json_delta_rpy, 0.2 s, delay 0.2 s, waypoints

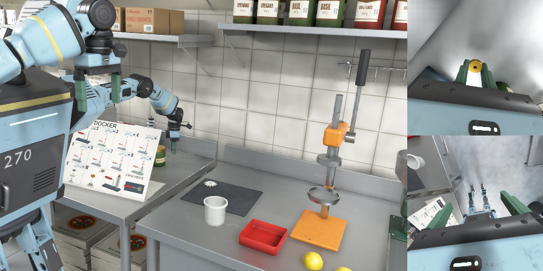R 429 -52 491, 0 0 -100, 0 -100 0, 110. L 137 830 37, -1 0 -100, 57 -82 0, 27. Base. Camera 1030 -730 684, -40 87 -29, 90 43 5

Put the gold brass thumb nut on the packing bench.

{"right": {"position": {"x": 0.4, "y": -0.6, "z": -0.4}, "rotation": {"roll": -0.1, "pitch": 0.1, "yaw": 0.0}}, "left": {"position": {"x": 0.0, "y": -0.2, "z": -0.7}, "rotation": {"roll": 0.3, "pitch": -0.3, "yaw": 0.4}, "grip": 0.00}, "base": {"forward": -0.2, "left": 0.1, "turn_left": 0.0}}
